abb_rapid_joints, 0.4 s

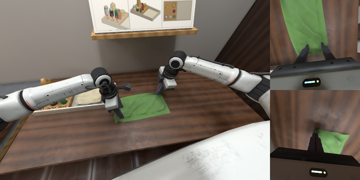R joints 54 59 -60 105 70 -83 141, 477 -294 823, 16 8 -98, -97 17 -14, 2. L joints 76 13 -90 90 -99 78 -23, 426 -40 815, -3 -17 -99, -98 17 0, 55. Torso joints 339. Base. Head -19 49. Camera 144 -25 1305, 63 -21 -75, -32 -95 0
T_ROB_R: MoveAbsJ [54.3,59.1,-60.4,105.2,70.2,-82.7,140.6], vmax, fine, tool0;
T_ROB_R: g_MoveTo 1.9;
T_ROB_L: MoveAbsJ [76.5,13.0,-90.1,89.7,-99.3,77.7,-23.4], vmax, fine, tool0;
T_ROB_L: g_MoveTo 55.4;
Set_torso [338.8];
Set_base [0.0,0.0,0.0];
Set_head [-18.8,48.7];

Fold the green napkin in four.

T_ROB_R: MoveAbsJ [54.8,58.2,-60.3,103.6,70.2,-82.9,139.7], vmax, fine, tool0;
T_ROB_R: g_MoveTo 14.8;
T_ROB_L: MoveAbsJ [76.7,13.2,-90.0,90.3,-99.1,78.0,-23.1], vmax, fine, tool0;
T_ROB_L: g_MoveTo 52.4;
Set_base [0.0,0.1,0.0];
Set_head [-18.7,48.7];
